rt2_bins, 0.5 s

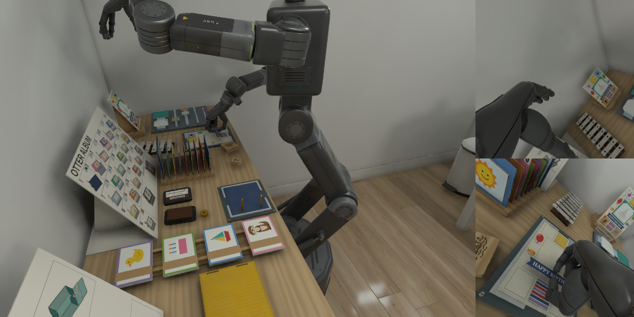R 306 -139 825, 1 0 -100, 93 37 1, 3, tips 17 33 106, 18 59 109, 6 45 66, -10 41 58, -22 40 53. L 562 -7 1268, 1 -5 -100, -100 6 -1, 96, tips 15 12 123, 21 -106 124, 4 -106 125, -13 -107 122, -28 -104 102. Base. Camera 30 986 1419, 14 -83 -54, -99 -13 -5

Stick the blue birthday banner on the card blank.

0 129 128 127 128 128 128 255 128 128 128 128 128 128 128 128 128 128 128 128 128 128 128 128 128 128 128 128 128 0 128 128 128 128 128 128 128 128 128 128 128 128 128 128 128 128 128 128
